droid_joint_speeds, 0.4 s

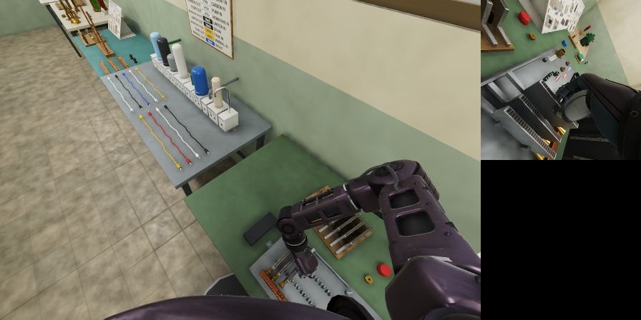R joints 68 30 -135 104 85 -70 -154, 218 -184 103, -19 12 -97, -66 -75 4, 4, tips 14 33 102, 18 51 104, 3 49 104, -9 34 55, -18 32 50. Torso joints 903. Base. Camera 124 2 795, 59 4 -81, 6 -100 0

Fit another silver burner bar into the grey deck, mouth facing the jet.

[-0.06, -0.03, 0.00, -0.10, -0.01, 0.03, -0.04, 1.00, 0.000, 0.000, 0.000, 0.000, 0.000, 0.000, 0.000, 0.000, 0.000, 0.000, 0.000, 0.000, 0.000, 0.000, 0.000, 0.000, 0.000, 0.000, 0.000]
